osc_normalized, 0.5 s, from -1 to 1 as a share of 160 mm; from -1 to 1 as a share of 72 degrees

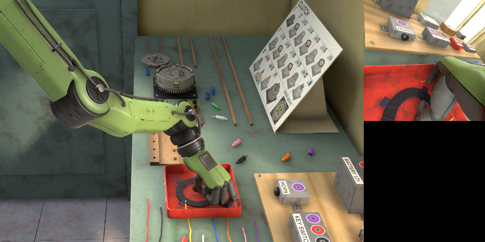R 303 -583 3, -1 -2 -100, -33 -94 2, 25, tips 16 19 107, 16 75 108, 6 44 74, -10 40 66. Base. Camera -615 -841 814, 80 30 -53, 37 -93 3

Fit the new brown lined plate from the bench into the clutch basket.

[-0.001, -0.003, 0.288, -0.052, 0.022, 0.000, 0.47, 0.000, 0.000, 0.000, 0.000, 0.000, 0.000, 0.000, 0.000, 0.000, 0.000, 0.000, 0.000, 0.000, 0.000, 0.000]
